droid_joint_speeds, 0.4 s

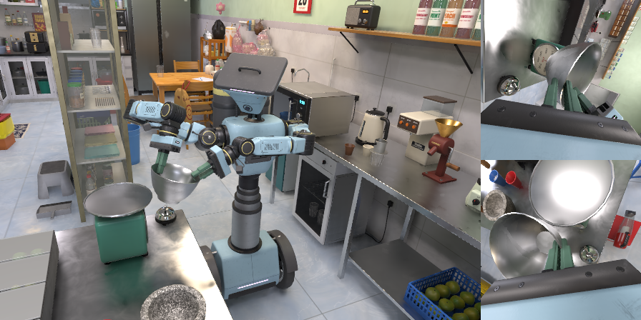R joints 29 116 -5 119 -85 88 -96, 329 -507 259, 37 -36 -86, -85 -51 -15, 3. L joints 100 -21 -84 66 -94 30 -77, 377 -386 239, 14 -91 -39, 7 -39 92, 13. Torso joints 135. Camera 1404 -670 780, -84 37 -41, 38 92 4

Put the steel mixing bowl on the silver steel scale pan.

[0.09, 0.15, -0.03, 0.16, -0.20, 0.04, 0.08, 1.00, -0.13, -0.02, -0.05, 0.05, -0.31, -0.37, 0.18, 0.96, 0.000]
